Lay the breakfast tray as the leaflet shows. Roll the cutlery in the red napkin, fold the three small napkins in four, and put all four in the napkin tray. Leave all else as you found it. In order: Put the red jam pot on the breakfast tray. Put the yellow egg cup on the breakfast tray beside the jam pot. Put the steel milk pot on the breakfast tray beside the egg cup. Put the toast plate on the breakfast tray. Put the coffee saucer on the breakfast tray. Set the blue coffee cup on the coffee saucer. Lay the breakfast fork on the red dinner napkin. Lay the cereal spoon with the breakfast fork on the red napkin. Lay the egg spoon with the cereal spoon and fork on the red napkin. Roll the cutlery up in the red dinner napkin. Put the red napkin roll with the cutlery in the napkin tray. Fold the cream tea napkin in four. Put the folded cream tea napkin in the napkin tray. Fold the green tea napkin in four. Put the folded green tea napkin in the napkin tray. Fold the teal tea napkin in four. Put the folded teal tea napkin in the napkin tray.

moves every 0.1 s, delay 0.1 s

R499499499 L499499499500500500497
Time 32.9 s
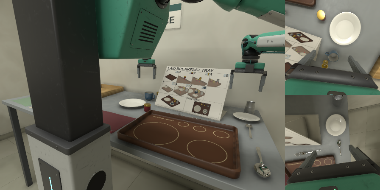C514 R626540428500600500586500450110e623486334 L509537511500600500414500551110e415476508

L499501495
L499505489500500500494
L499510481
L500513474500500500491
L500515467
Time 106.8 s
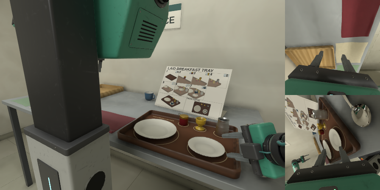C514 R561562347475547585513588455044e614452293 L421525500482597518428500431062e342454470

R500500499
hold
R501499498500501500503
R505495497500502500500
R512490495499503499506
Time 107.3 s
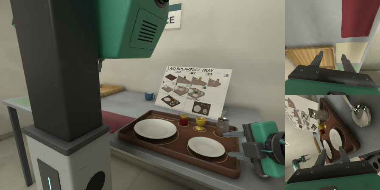C514 R562562346476547585513588455047e614451293 L421525500482597518428500431062e342454470

R519484492499504499500
R523481491499505500505
R523481491499506500500
R521484492499505500500
R515488494499504500500
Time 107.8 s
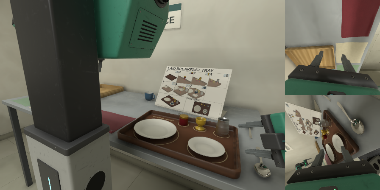C514 R572554342483549585509587451058e610437289 L421525500482597518428500431062e342454470

R511491496
R505495497500502499500
R502498498500501499503
hold
hold
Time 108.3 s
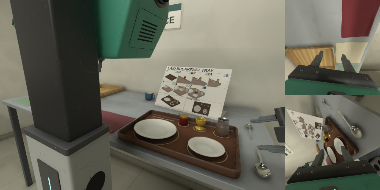C514 R577551341487550585508586450058e609433288 L421525500482597518428500431062e342454470

hold
hold
hold
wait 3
R501502501499499499500
R503505504498498498500
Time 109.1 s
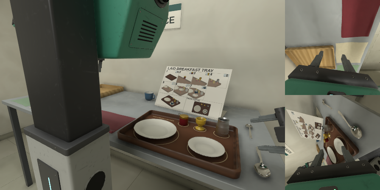C514 R577551341487550585508586450061e609433288 L421525500482597518428500431062e342454470

R506509507496497496500
R509512511495495494500
R512514514493494492500
R515515517492493491500
R518516519490492490500e502502503
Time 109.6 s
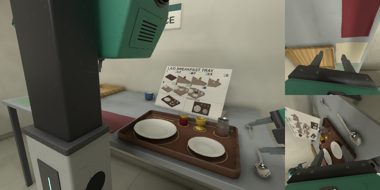C514 R582557347485559579521580444061e609434288 L421525500482597518428500431062e342454470

R520516520489491489500e503503504
R522514521488491488500e503502504
R524510523487490488500e502503503
R525507523486490488500e502502502
R526502522485490489500
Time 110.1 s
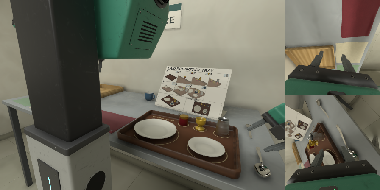C514 R593565358487578562546560435061e610436290 L421525500482597518428500431062e342454470

R525498520485489490500
R525493518485489490500e502502502
R524488517485489490500e501504501
R522483515486489491500e501503501
R519480511486490493500
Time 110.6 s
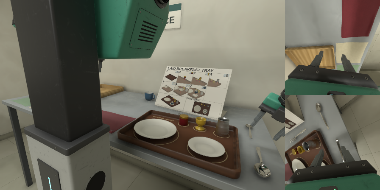C514 R607562369493593536568531434061e612437291 L421525500482597518428500431062e342454470

R517477509486491494500
R515475507487491495500
R512475505488491496500
R509475503489492496500
R507478501491493497500
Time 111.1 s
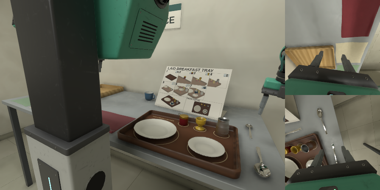C514 R615550373497599513581510442061e612438292 L421525500482597518428500431062e342454470

R505480500492494498500
R504483500494496499500e502500504
R502487500495497499500
R501492499
hold
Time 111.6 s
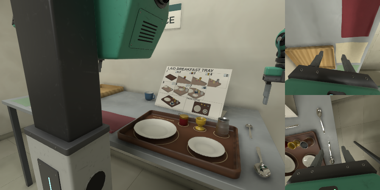C514 R618541373500600500586500448061e613437293 L421525500482597518428500431062e342454470

hold
hold
B499502500
B497509500
B494522500
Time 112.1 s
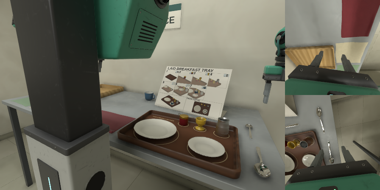C514 R617541373499600500586501448061e611437293 L420525500482597518428500431062e340454470

B490535500
B486546500
B483554500
B481559500
B481561500
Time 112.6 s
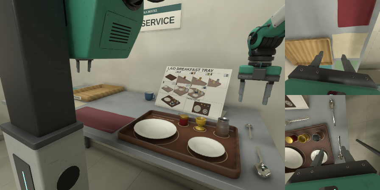C514 R592540379500600500586500449061e587437299 L395526506482597518428500431062e315454476

B482561500
B483556500
B485549500
B488540500
B491530500
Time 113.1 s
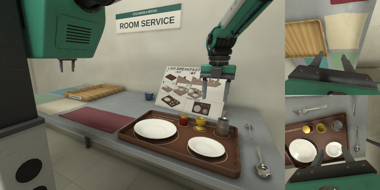C514 R563540386500600500586500448061e559437306 L366526514483597518428500431062e288454484

B495516500
hold
hold
hold
hold
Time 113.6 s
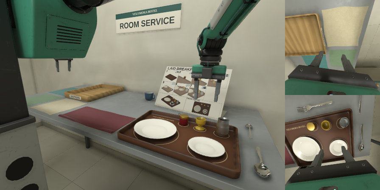C514 R561541387499600500586501448061e555437307 L364525514482597518428500431062e284454485

hold
R493498507500502500500
R491500516500504500503
R488502526500505500500
R485503533500507500503
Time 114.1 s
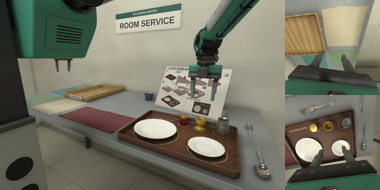C514 R556541395500600500583500444067e557444310 L363525514482597518428500431062e283454485

R481503539500508500500
R479502543500509500500
R478502545500510500500
R478503545500510500505
R477503546500510499500
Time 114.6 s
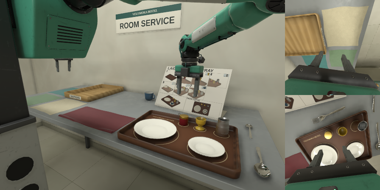C514 R547543416499600500573500431072e563471326 L363525514482597518428500431062e283454485

R478503545500510499503
R478502545500509500500
R478502544501509500503
R478502544501510500500
R478503545500510500500 L500499499
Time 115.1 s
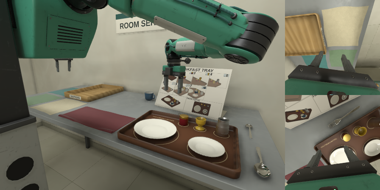C514 R535544443500600500558500418078e562493351 L363525514482597518428500431062e283454484

R479503545500510500500
R479504545500510499504
R480504545501511499500
R481505545501511500500
R482505545501512500500
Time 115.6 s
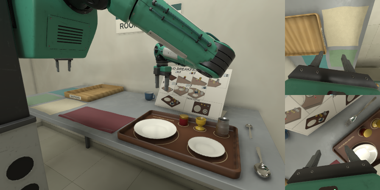C514 R526547465500600499543499410082e555504377 L363525515482597518428500431062e284454485

R482505547500513500505
R483506546500513500500
R483507546501513500500
R484506545501513500500
R484506545501513500504
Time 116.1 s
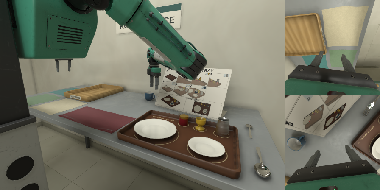C514 R517550490500600499520499402087e544507402 L363525515482597518428500431062e283454484

R484506545501513499500
R484507546501513499500
R487507545501512500500e467496541
R491509544501511500500
R497511540501507500500
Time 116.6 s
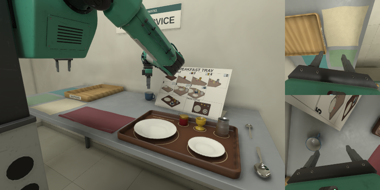C514 R509554515500600499497499400091e528505424 L363526515482597518428500431062e283454484

R504512535
R508512529
R509511524
R508508518
R506506511
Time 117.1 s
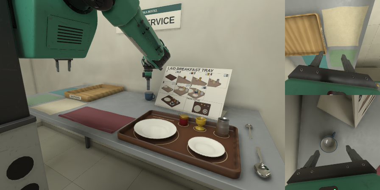C514 R512561530500600499495499400091e517498437 L363525515482597518428500431062e283454484

R504502505
hold
hold
hold
hold
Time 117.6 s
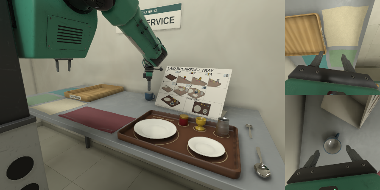C514 R513562532500600499495499400091e516497439 L363525515482597518428500431062e283454484

hold
hold
R501499497
hold
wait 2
R500506498
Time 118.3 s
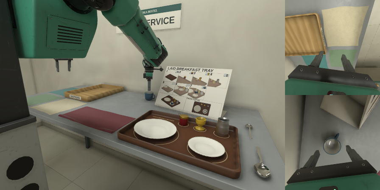C514 R513562531500600499495499400091e516497438 L363525515482597518428500431062e283454484

R500514498501500500500
R500521498
R501524498
R501524498
R500521498
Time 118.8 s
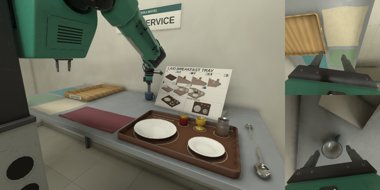C514 R513571531500600500495500400091e512499439 L363525515482597518428500431062e283454484

R499516498
R501512498
hold
hold
R500498498
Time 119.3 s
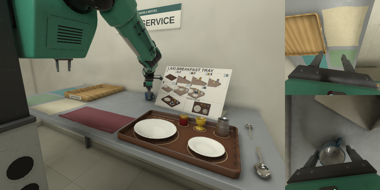C514 R513578531500600500495500400091e509500441 L363525515482597518428500431062e283454484

hold
R500499498500501500497
R500499498
R500499498501500500497
hold
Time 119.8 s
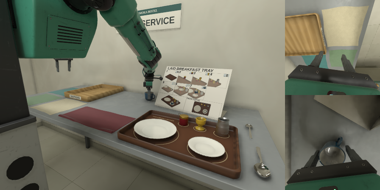C514 R513578532500600500494500400085e509500440 L363525515482597518428500431062e283454484

R500499498500500500497
R500498498
R500498498500500500497
hold
R500499498500500500497
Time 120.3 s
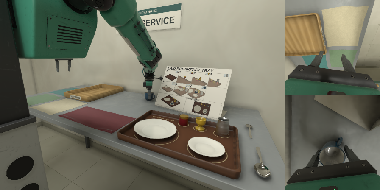C514 R513578531500600500495500400079e509500440 L363525515482597518428500431062e283454484

hold
R500498498500500500497
R500498498
R500499498501500500497
R500499498
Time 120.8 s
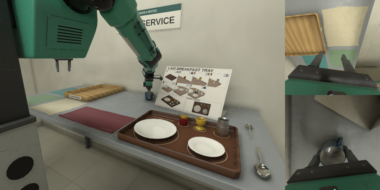C514 R513578531500600500495500400072e509500440 L363525515482597518428500431062e283454484

R500499498500500500497
hold
hold
R500490497
R499480496
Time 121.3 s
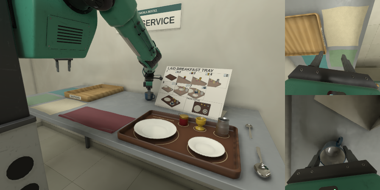C514 R513577531500600500495500400072e510500440 L363526515482597518428500431062e283454484

R499468495e515500491
R499462492e517501490
R500464484500500501500
R501470475
R502481464
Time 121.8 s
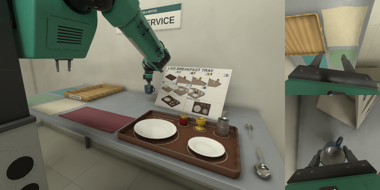C514 R513561525500600500494500400072e522502431 L363525515482597518428500431062e283454484

R503490456
R504495451
R503496450e523516460
R503496450e520515460
R503497450
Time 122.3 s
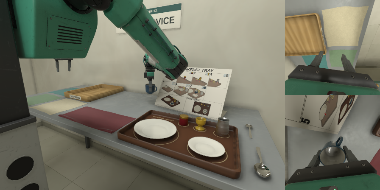C514 R514557501500600501494501400072e536510410 L363525515482597518428500431062e283454484

R504497449
R505497449
R507497450
R508498451
R510499452499499500500e515500458
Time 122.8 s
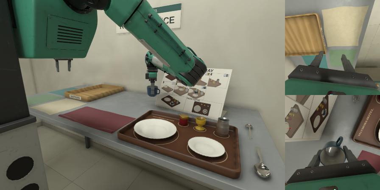C514 R517556476500600501494501400072e546512387 L363525515482597518428500431062e283454484

R513499452499498500500e514498456
R515500452500498500500
R517500452500498500500
R518501452499498500500
R518500453499498501500
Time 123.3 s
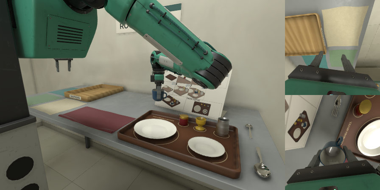C514 R525556448500600500498500400072e554508362 L363525515482597518428500431062e283454484

R518500454500498501500
R518500454500498500500
R517501453500498500500
R517500453500498500500
R518500453500498500500
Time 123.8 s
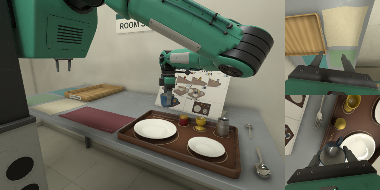C514 R533557427500600501502501400072e559493337 L363525514482597518428500431062e284454485

R518500454499498500500
R517499454499498500500
R517499454500498500500
R517500454500498500500
R518500453500498500500
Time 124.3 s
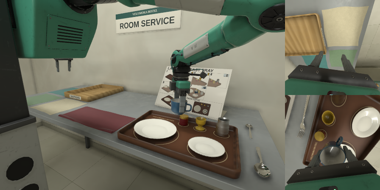C514 R542557403500600500506500400072e560467318 L363525514482597518428500431062e284454485

R517499453500498500500
R517499454500498499500
R517500453500498499500
R518500453500498500500
R516500457500498500500
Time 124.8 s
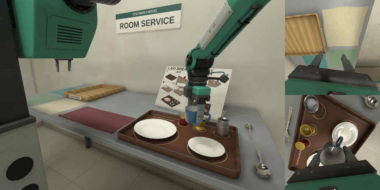C514 R551558378500600501509501400072e557438311 L363525514482597518428500431062e284454485

R515501461499498500500
R509508473
R505515484
R501517494
R500514498
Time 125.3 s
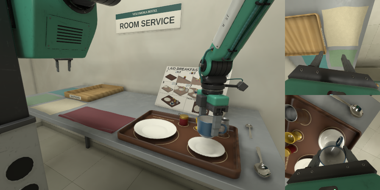C514 R555564366500600500511500401072e556432312 L363525514482597518428500431062e284454485

R499507500
hold
hold
hold
R500499499
R500500499
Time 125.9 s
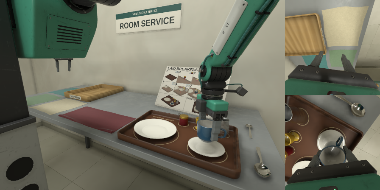C514 R555566366500600500511500401072e557435312 L363525514482597518428500431062e284454485

R500506501
R500511503
R500514503500499499500
R500513502
R500510501
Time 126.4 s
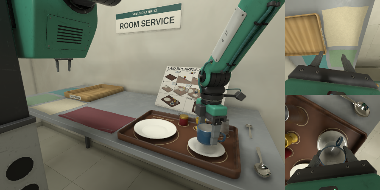C514 R556571368500600500512500401072e558441312 L363525514482597518428500431062e284454485

R499508500
R499508500
R499507499
R500504499
hold
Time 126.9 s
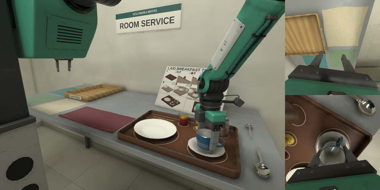C514 R556576368501600500512500401072e558446312 L363525514482597518428500431062e284454485

hold
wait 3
R498499501
hold
hold
hold
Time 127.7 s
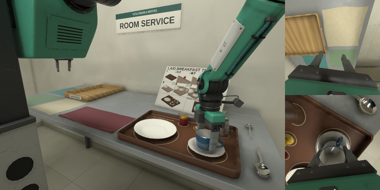C514 R555576368501600500512500401072e558446312 L363525514482597518428500431062e284454485

hold
R499500499501500500509
hold
R500500499500500500500
hold
R499499499500500500510
